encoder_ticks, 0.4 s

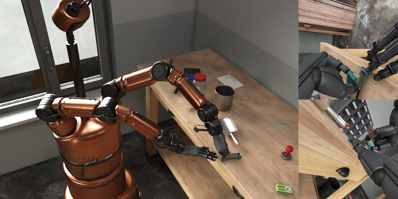R joints -52 89 -15 46 -7 -7 13, 534 424 835, 30 40 -87, 61 62 50, 25, tips 47 87 63, 22 121 81, 4 129 86, -15 121 82. L joints 38 39 21 69 -37 30 -37, 606 490 919, 7 44 -90, -94 32 8, 7, tips 12 -25 104, 13 -54 105, 6 -37 55, -8 -35 49. Torso joints 18. Camera 1251 -197 1922, -71 34 -61, 43 90 0
1460,3064,1872,2574,1968,1968,2198,25,47,87,63,22,121,81,4,129,86,-15,121,82,2478,2489,2282,2830,1626,2386,1622,7,12,-25,104,13,-54,105,6,-37,55,-8,-35,49,18

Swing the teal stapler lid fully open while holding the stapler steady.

1461,3066,1873,2571,1967,1969,2198,25,47,87,63,22,121,82,4,129,85,-15,121,82,2447,2510,2268,2775,1613,2474,1605,0,13,-29,103,13,-49,104,5,-38,55,-8,-35,49,18
